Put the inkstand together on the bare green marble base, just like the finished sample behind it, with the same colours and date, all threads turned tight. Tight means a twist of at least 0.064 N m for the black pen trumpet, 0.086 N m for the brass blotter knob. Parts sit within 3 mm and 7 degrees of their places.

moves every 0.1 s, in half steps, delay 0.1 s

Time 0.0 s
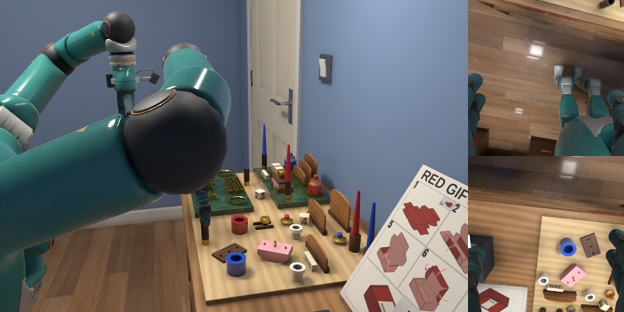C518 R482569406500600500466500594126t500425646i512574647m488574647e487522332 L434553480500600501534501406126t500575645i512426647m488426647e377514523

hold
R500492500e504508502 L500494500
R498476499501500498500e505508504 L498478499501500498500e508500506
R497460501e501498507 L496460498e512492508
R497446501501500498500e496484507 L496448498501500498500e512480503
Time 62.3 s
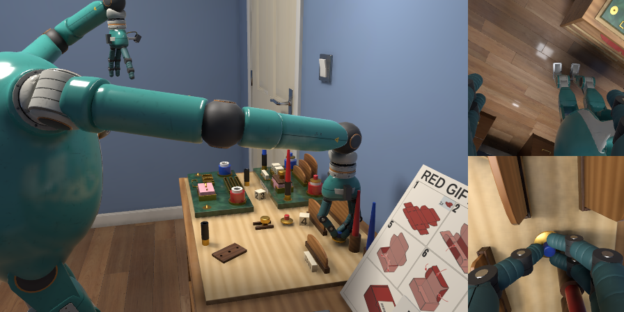C518 R562614454500600500599500510003t500489645i512509646m488511646e494540428 L402529587500600500562500422126t500575645i512426647m488426647e338502609

R495466505
R486444514m500496499
R473426523
R455428542t500503500
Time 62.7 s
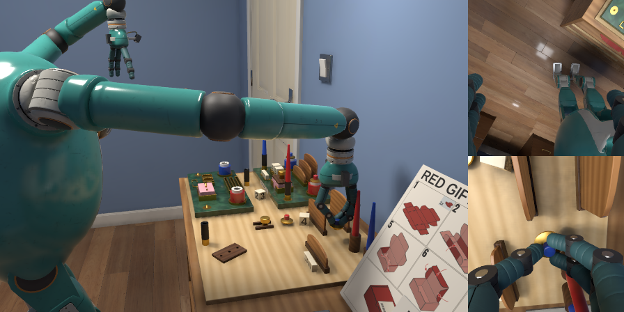C518 R560605456500600500599500510003t500489645i512509646m488511646e494536424 L402529587500600500562500422126t500575645i512426647m488426647e338502609

R437446558t500504499
R424470574500498500500i500498500e496474484
R421488582m500496498e500484500
R418498589e504496514
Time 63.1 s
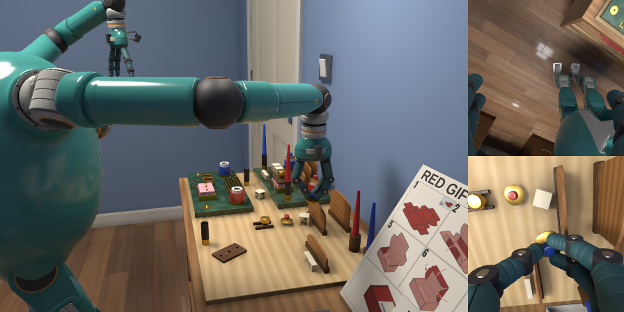C518 R546595470501600500599499511003t500490645i512509646m488511647e493528418 L402529587500600500562500422126t500575645i512426647m488426647e338502609

R419500593500498500500t500504498i500497499m500495498e507502525
R423500592e509506537
R427498594e508508547
R429498597502498500500e507510560
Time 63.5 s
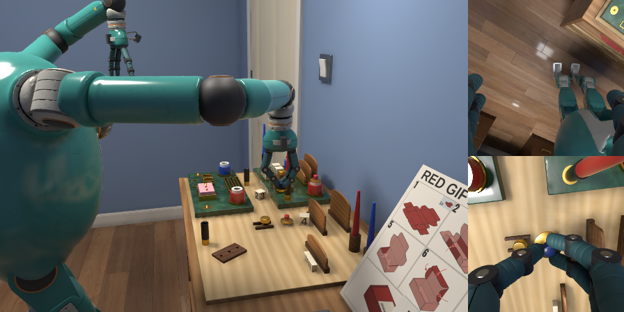C518 R529595490502600500599498512003t500490645i512508646m488510646e494528423 L402529587500600500562500422126t500575645i512426647m488426647e338503609

R429500597e506510568
R434500599500498500500e505510576
R436500603
R440500604500498500500
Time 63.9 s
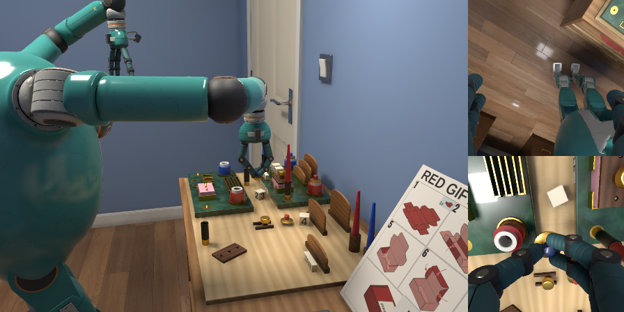C518 R514595512502600500599498513003t500490645i512508646m488510646e496530438 L402530587499600500562500422126t500575645i512426647m488426647e338502609

R442498604
R444500606502498500500
R449500607502498498500
R451500609e463498607
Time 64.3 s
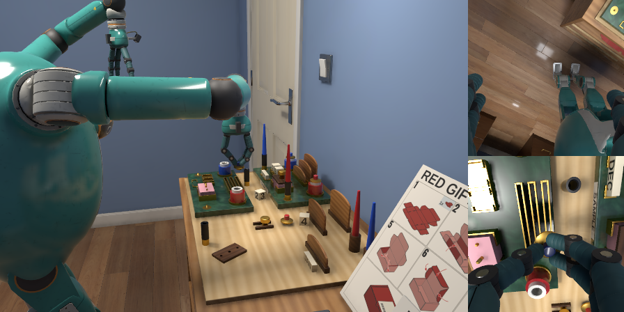C518 R501594536502600500599498515003t500490645i512508646m488510646e493533459 L402529587500600500562500422126t500575645i512426647m488426647e338502609

R453500609500498498500e453496609
R460506600e448500599
R468516585502498500500
R481516555
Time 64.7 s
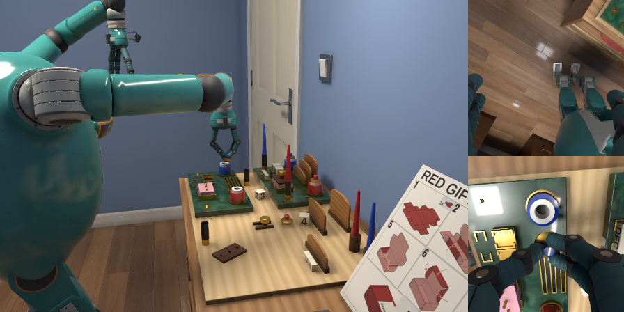C518 R492596558503600500599497516003t500490645i512508646m488510646e483533482 L402529587499600500562500422126t500575645i512426647m488426647e338502609

R491514527
R499510508
hold
hold
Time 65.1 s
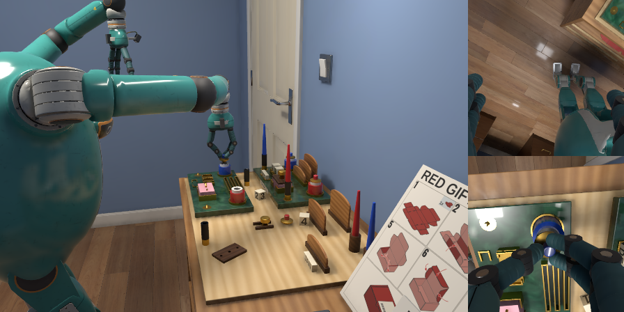C518 R490598564503600501599497516003t500490645i512508646m488510646e478535490 L402529587500600500562500422126t500575645i512426647m488426647e338502609

R500500500
hold
R500504500500500498500
R500508500
R500510500500500498500
R500510500
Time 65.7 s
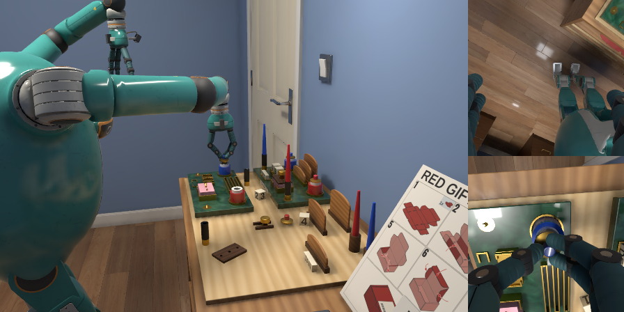C518 R490599564504600501599496516003t500490645i512508646m488510646e478535490 L402529587500600500562500422126t500575645i512426647m488426647e338502609

R500510500
R500508500
R500504502
hold
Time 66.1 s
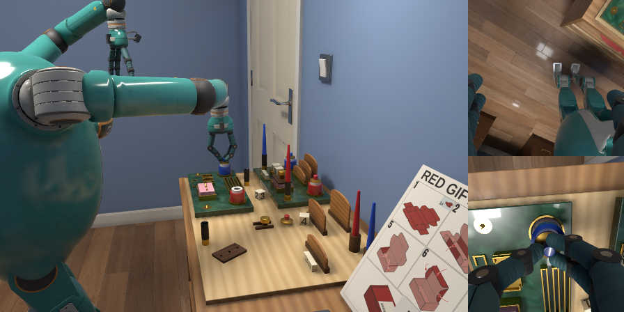C518 R490601564504600501599496516003t500490645i512508646m488510646e477537490 L402529587500600500562500422126t500575645i512426647m488426647e338502609

R500500500
hold
Rt500503499i500498499m500496498
Rt500501500i500499500m500499500
Rt500499500i500501500m500501500
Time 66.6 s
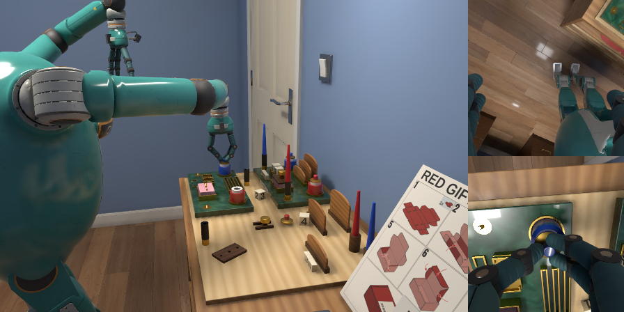C518 R490602564504600501599495516003t500490645i512508646m488510646e477537490 L402529587500600500562500422126t500575645i512426647m488426647e338502609

Rt500498500i500503500m500502500
Rt500496500i500504500m500504500
Rt500495500i500505500m500505500
Rt500490500i500513500m500511500
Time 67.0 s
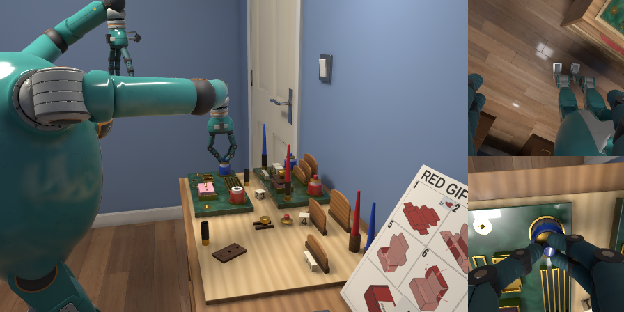C518 R490602564504600501599496516007t500488645i512510646m488512646e477537490 L402529587500600500562500422126t500575645i512426647m488426647e338502609

Ri500510500m500508500
Rt500493500
hold
hold
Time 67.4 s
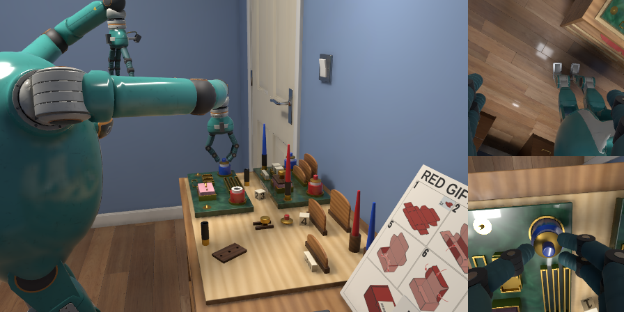C518 R490602564504600501599496516026t500478645i512521646m488521646e477537490 L402529587500600500562500422126t500575645i512426647m488426647e338502609

hold
R500498500
R500490500
R500484498
R501480492500496500500
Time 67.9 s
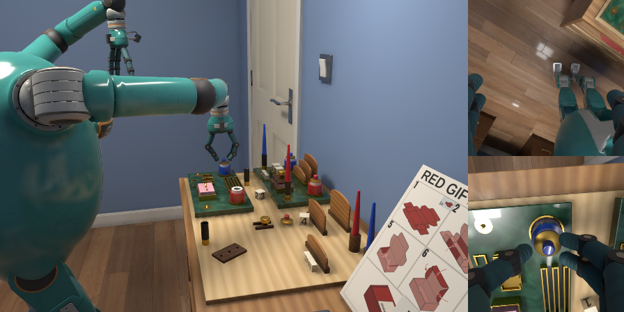C518 R490600564504600501599495516028t500477645i512522646m488522647e477536490 L402529587500600500562500422126t500575645i512426647m488426647e338502609

R505480477500492500500
R511478444500484502500
R517480411500474502500
R527486388498466502500e559486388
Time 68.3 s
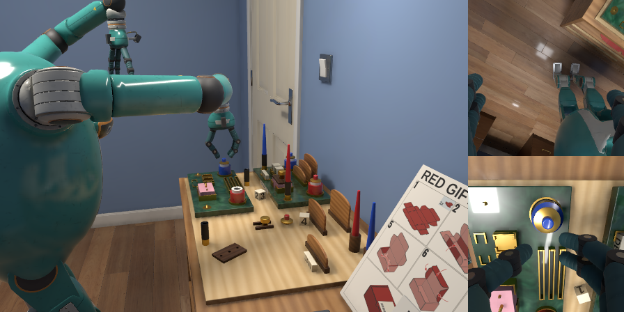C518 R492596556504600502597496525028t500477645i512522646m488522647e483534483 L402529587500600500562500422126t500575645i512426647m488426647e338502609

R533494377498460502500e550486381
R539500378498458502500e538492379
R546504380498458502500e526494382
R552510383496460502500e517494389
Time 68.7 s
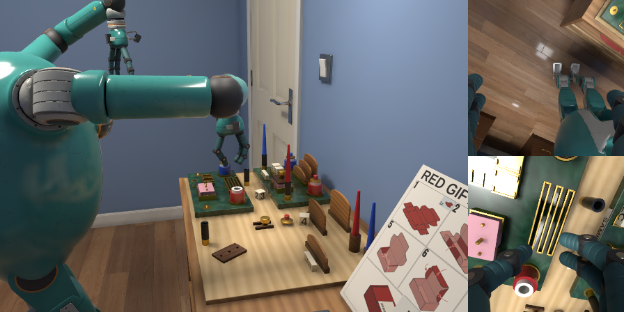C518 R499594529503600502585496553028t500477645i512522646m488522647e494532457 L402529587500600500562500422126t500575645i512426647m488426647e338502609

R559512386498460502500e507492396
R563518392498460502500
R570520395498460502500
R574526398498460502500
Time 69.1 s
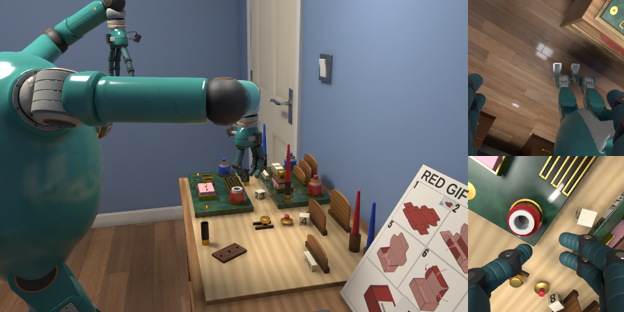C518 R512597504501600502565498576028t500477645i512522646m488522647e496530434 L402529587500600500562500422126t500575645i512426647m488426647e338502609

R579528404498460500500
R578534416498464500500
R570538429498468500500
R547534454498478500500e497506490
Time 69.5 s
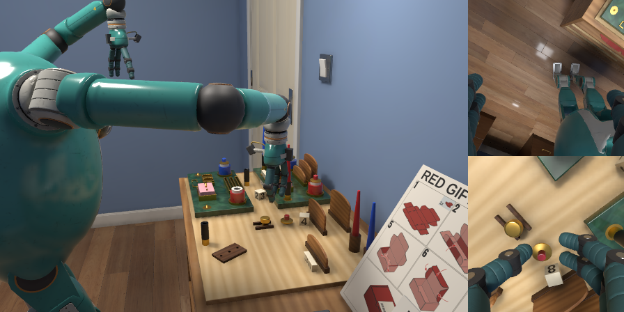C518 R529604484500600500542500591028t500477645i512522646m488522647e494531421 L402529587500600500562500422126t500575645i512426647m488426647e338502609

R523526477500488498500
R509514493500496498500
hold
hold
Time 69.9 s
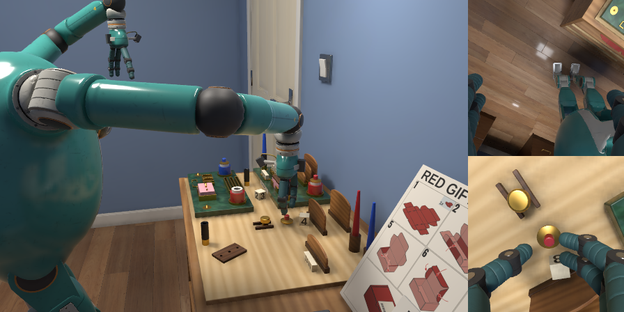C518 R534609479500600500534500594028t500477645i512522646m488522647e493533419 L402529587500600500562500422126t500575645i512426647m488426647e338502609

hold
R500514500t500504500i500496500m500495500
R502526500
R502530500t500504500
R502522500t500504500i500496500m500495500
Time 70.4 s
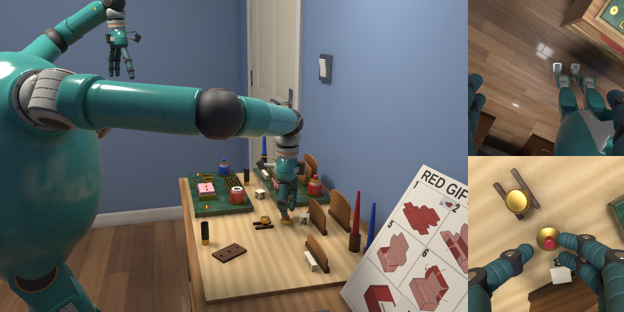C518 R534612479500600500534500594023t500479645i512519646m488519647e493534420 L402529587500600500562500422126t500575645i512426647m488426647e338502609

R500516498t500504500i500496500m500495500
Rt500504500m500495500
R500502500t500504500i500496500m500495500
R500500502500498500500t500504500i500496500m500495500
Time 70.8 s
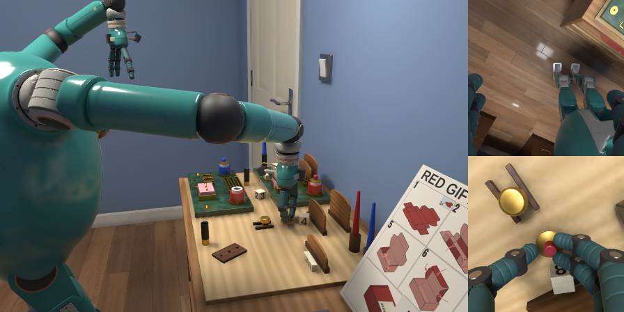C518 R534615479500600500534500594014t500484645i512515646m488514647e493536420 L402529587500600500562500422126t500575645i512426647m488426647e338502609

Rt500504501m500495500
R500500500500500500500t500504501i500496501m500495500
Rt500504500i500496500m500495500
Rt500500499i500496500m500495499
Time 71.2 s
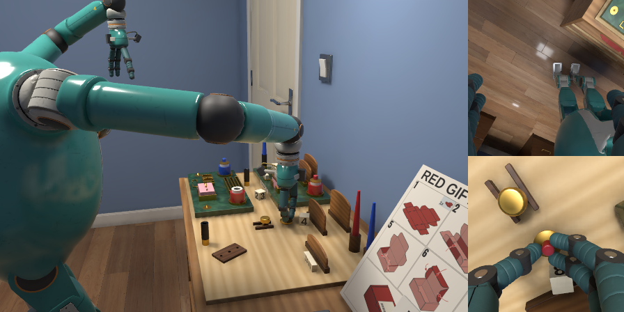C518 R534615479500600500534500594006t500488646i512512646m488509647e493536421 L402529587500600500562500422126t500575645i512426647m488426647e338502609

Rt500504498i500498499m500498499
Rt500507497i500497498m500497498
hold
hold
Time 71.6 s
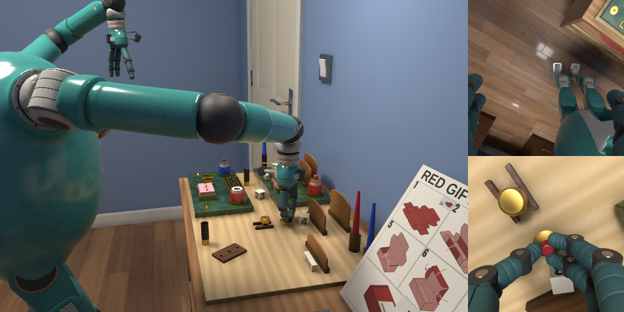C518 R534615479500600500534500594003t500488646i512510647m488507647e493536421 L402529587500600500562500422126t500575645i512426647m488426647e338502609

R500494500i500496499m500497499
R498486502
R493476507i500495498
R484468514
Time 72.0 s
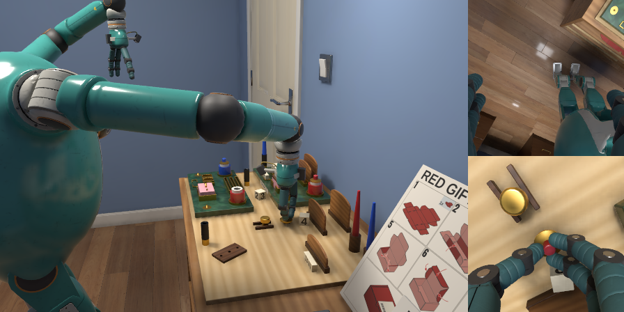C518 R534614479500600500534500594002t500490645i512511647m488507647e493536420 L402529587500600500562500422126t500575645i512426647m488426647e338502609

R458452531502498500500
R432442553
R414442567502496500500
R404452574502496500500t500504499i500496499e508480529
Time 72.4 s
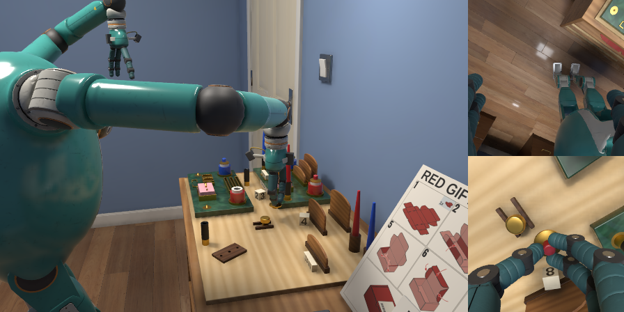C518 R525604486501600501533499594002t500490645i512511646m488507647e493531420 L402529587500600500562500422126t500575645i512426647m488426647e338502609

R406468574502496500500t500503499i500497499
R417486565502496500500
R443502545
R469510524
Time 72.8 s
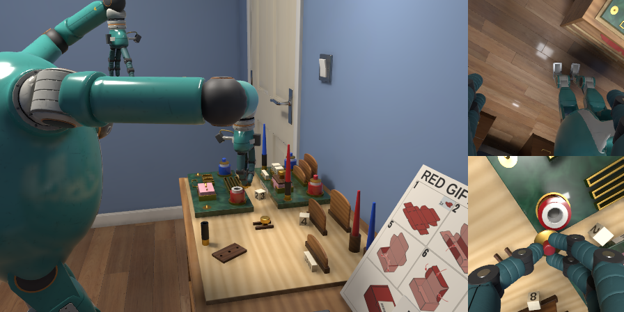C518 R505597502502600503530497595002t500490646i512511646m488507647e495530427 L402529587500600500562500422126t500575645i512426647m488426647e338502609

R487508510
Rt500504498
R502500500
Ri500496498
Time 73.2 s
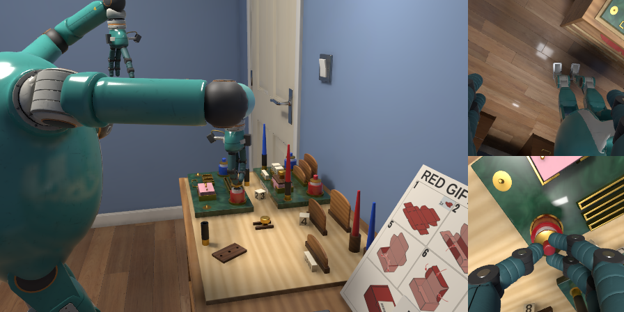C518 R501598505501600503530497595002t500490646i512511646m488507647e495531430 L402529587500600500562500422126t500575645i512426647m488426647e338502609

hold
hold
R500504498502498500500
R502508498502498498500
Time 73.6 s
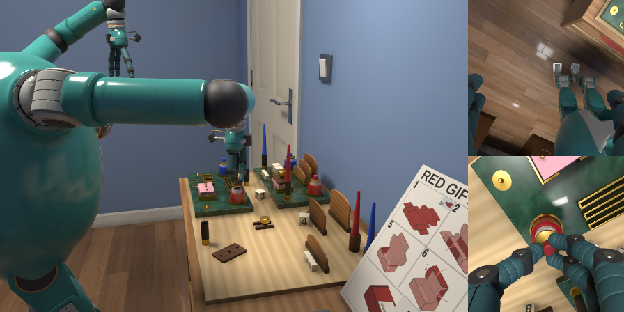C518 R501598505501600503530497595002t500490645i512511646m488507647e495531430 L402529587500600500562500422126t500575645i512426647m488426647e338502609

R502510498
R500510500
R500510500
R500508500
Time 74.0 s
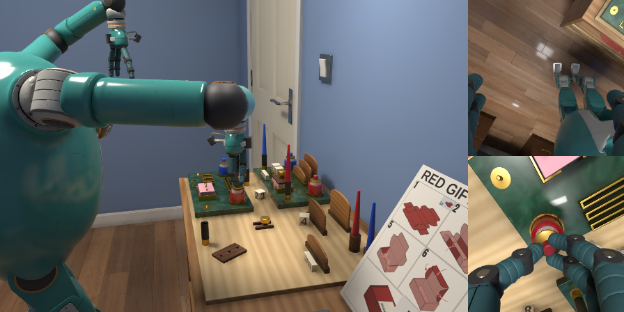C518 R502600505502600504529496596002t500490645i512511646m488507647e495532429 L402529587500600500562500422126t500575645i512426647m488426647e338502609

R500506500
R500502500
hold
hold
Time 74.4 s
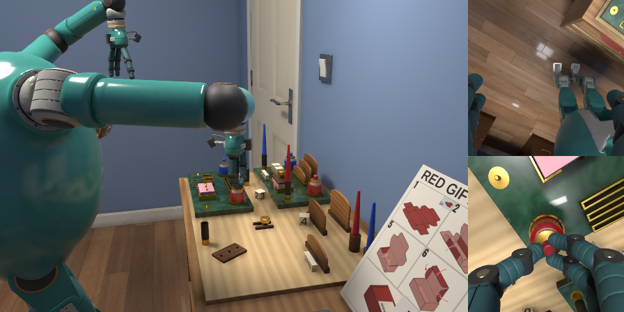C518 R502601505502600504529496596002t500489645i512510646m488507646e495532430 L402529587500600500562500422126t500575645i512426647m488426647e338502609

hold
hold
hold
R500502498
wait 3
Rt500502499i500498499m500498499
Rt500499500i500499500m500499500
Rt500498500i500502500m500502500
R500500500t500497500i500503500m500503500
Rt500496500i500504500m500505500
Rt500492500i500509500m500512500
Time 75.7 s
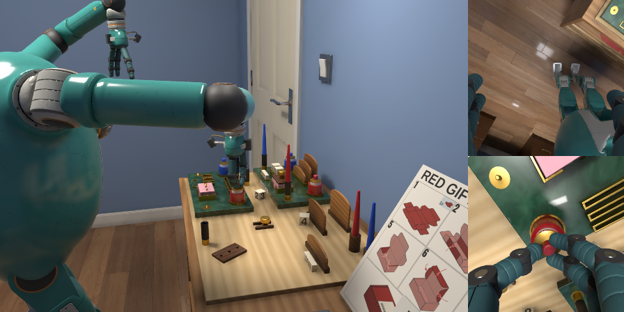C518 R502602505502600504529496596005t500487645i512512646m488508646e495532429 L402529587500600500562500422126t500575645i512426647m488426647e338502609

Rt500489500i500513500m500518500
Rt500490500i500509500m500513500
hold
hold
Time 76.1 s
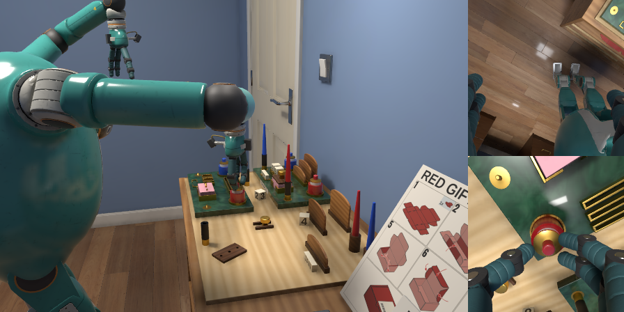C518 R502602505502600504529496596028t500477645i512523646m488522646e495532429 L402529587500600500562500422126t500575645i512426647m488426647e338502609

hold
hold
R500496500
R500488500
R500482498500498500500
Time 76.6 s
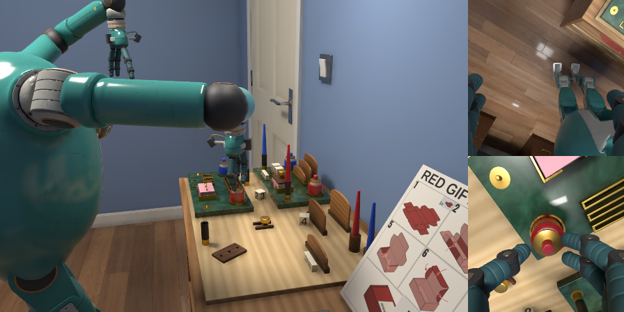C518 R502601505502600504529496596033t500475645i512524646m488524646e495532429 L402529587500600500562500422126t500575645i512426647m488426647e338502609

R497480492500494500500
R491480479500480500500
R483478460500458500500
R477480440498440500500
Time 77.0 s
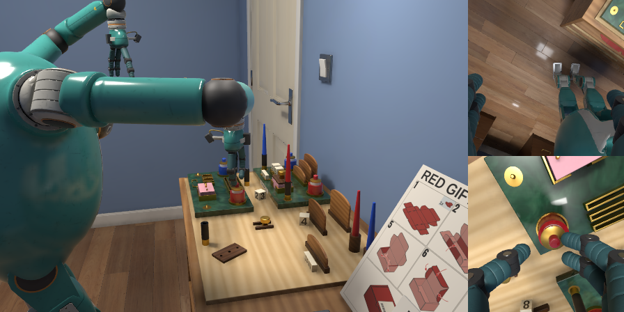C518 R500596502502600504518496598033t500475645i512524646m488524646e495530427 L402529587500600500562500422126t500575645i512426647m488426647e338502609

R471484429498426500500e484470435
R469492425498420500500e480468432
R468498423498418500500
R468502421498418500500
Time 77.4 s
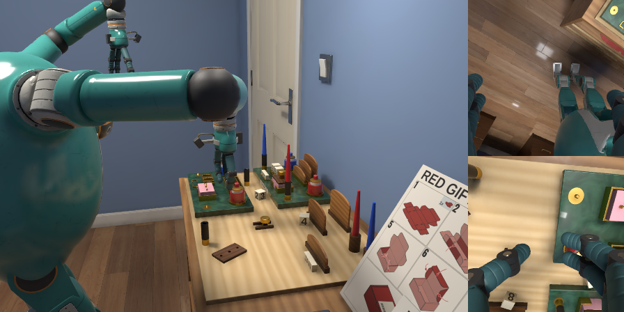C518 R494594486500600503462497593033t500475645i512524646m488524646e492524413 L402529587500600500562500422126t500575645i512426647m488426647e338503609

R468504421498418500500
R468510423498418500500
R468514423498418500500
R471520427498422498500
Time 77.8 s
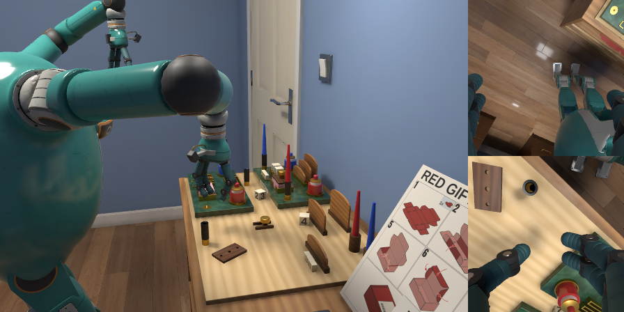C518 R487595469499600501416499553033t500475645i512524646m488524646e484518398 L402529587500600500562500422126t500575645i512426647m488426647e338503609

R474526435498432498500
R480526452500450500500
R489522473500470500500
R495516489500486500500
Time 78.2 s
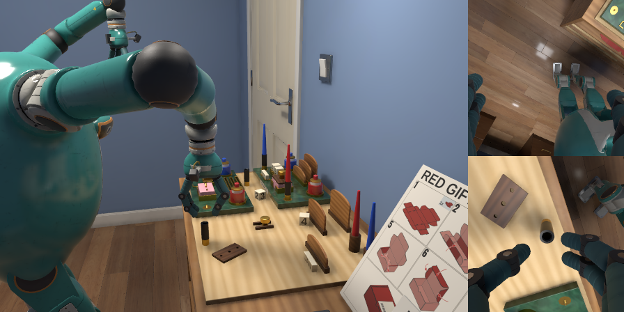C518 R482600456500600500401500511033t500475645i512524646m488524646e476513388 L402529587500600500562500422126t500575645i512426647m488426647e338503609

hold
R500502500
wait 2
R504506501
R508510503
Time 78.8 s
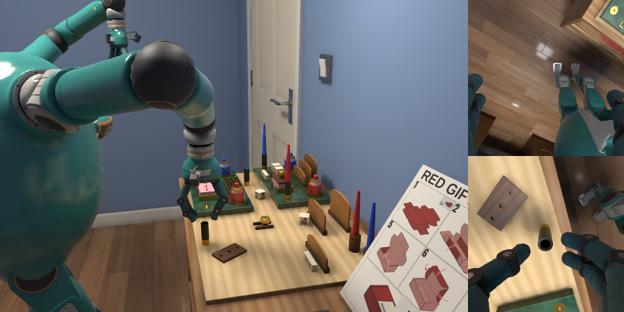C518 R481602456500600500400500508033t500475645i512524646m488524646e476513388 L402529587500600500562500422126t500575645i512426647m488426647e338503609

R506508501
hold
hold
hold
R500510502t500508500i500492500m500492500
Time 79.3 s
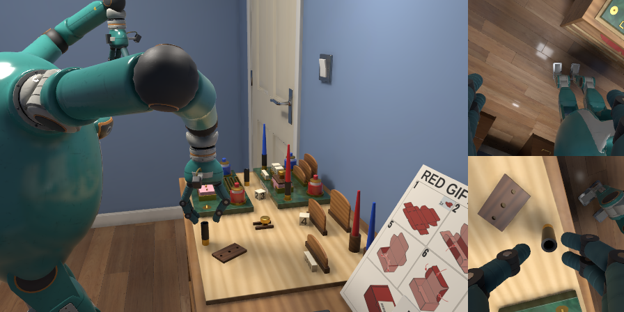C518 R482603456500600500400500508033t500475645i512524646m488524646e476514388 L402529587500600500562500422126t500575645i512426647m488426647e338503609

R500522502t500512500i500489500m500489500
R500526500t500512500i500489500m500489500
R500524500t500504499i500498500m500498500
R500518500t500512495i500491497m500491497
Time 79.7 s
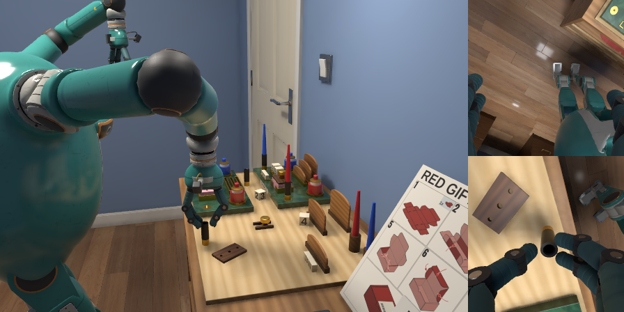C518 R482607456500600500400500508014t500484646i512515646m488516646e478516389 L402529587500600500562500422126t500575645i512426647m488426647e338503609

Rt500519491i500485494m500485494
R500502500t500524488i500480492m500481492
Rt500522488i500481492m500481492
Ri500482492m500482492
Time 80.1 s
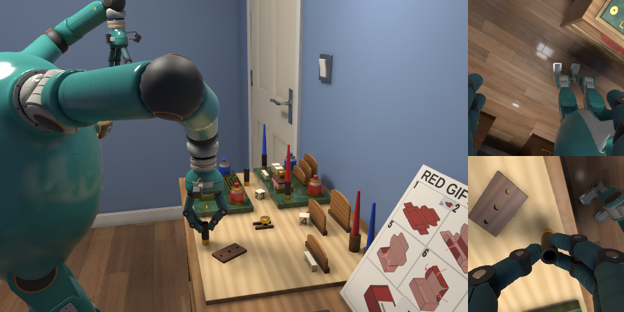C518 R482609456500600500400500508007t500489644i512512646m488513646e478518390 L402529587500600500562500422126t500575645i512426647m488426647e338503609

Rt500520490i500484493m500483493
Rt500519490i500485493
Rt500518491i500485494m500484493
Rt500517491i500486494
R500494500
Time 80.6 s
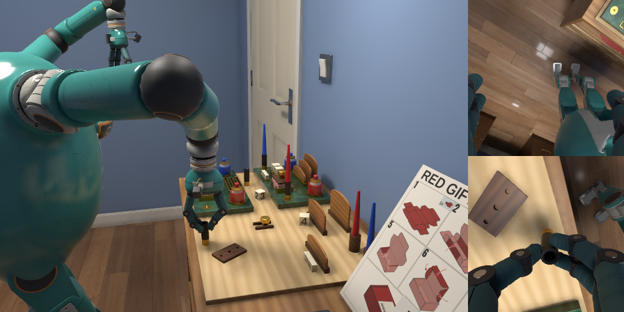C518 R482609456500600500400500508007t500489644i512512646m488513646e478518390 L402529587500600500562500422126t500575645i512426647m488426647e338503609

R500488500m500484494
R500482504500494500500
R499476512500484500500
R498470532500464500500
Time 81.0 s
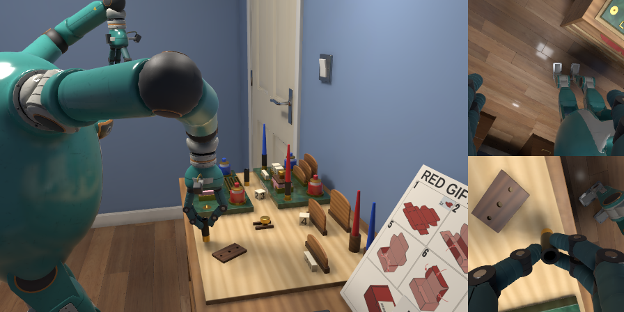C518 R482606457500600500400500505007t500489644i512512646m488513646e478516389 L402529587500600500562500422126t500575645i512426647m488426647e338503609

R497468555500444500500t500516492m500485493
R496470569498428502500i500487494e539520554
R495476575498418502500e542522567
R496480579500414502500t500516493i500487495m500485494
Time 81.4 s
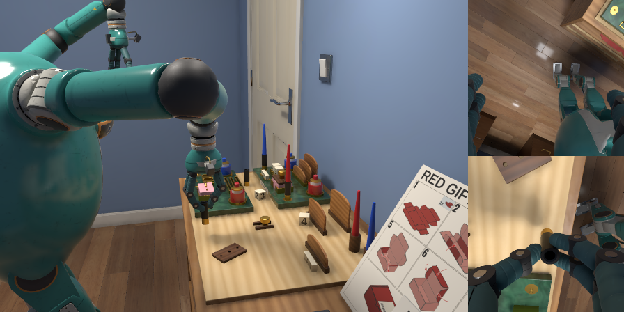C518 R482599469499600499408499460007t500489644i512512646m488513646e483519396 L402529587500600500562500422126t500575645i512426647m488426647e338502609

R493490577498414502500
R496490579500412500500
R495494577500414500500
R495504571500422500500t500515493i500488495m500487495
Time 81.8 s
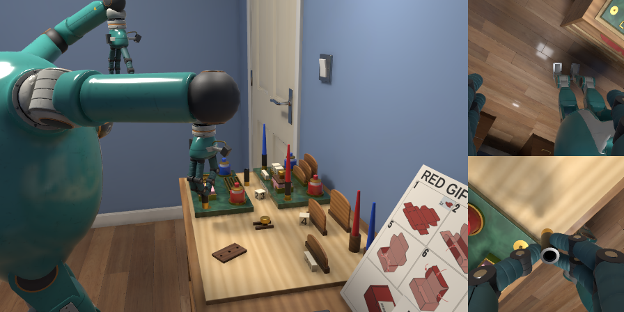C518 R480597486498600497452497412007t500488644i512512646m488513646e492525413 L402529587500600500562500422126t500575645i512426647m488426647e338502609

R495514561498432500500t500514493
R497518541500456500500m500488495
R498516520500478500500t500513494i500489496
R499510506
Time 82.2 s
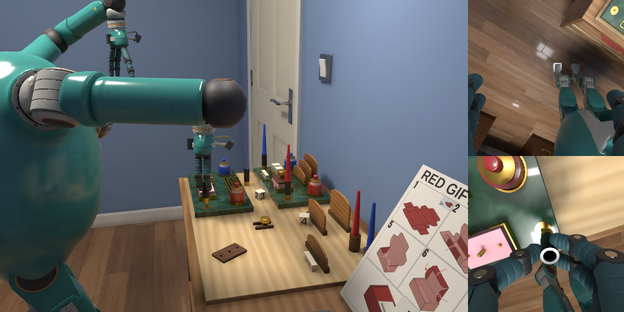C518 R479600498499600496492496400007t500488644i512512646m488513646e495530428 L402529587500600500562500422126t500575645i512426647m488426647e338502609

R500504500500498500500
hold
Rt500512494
R500500500i500490495
R500502502
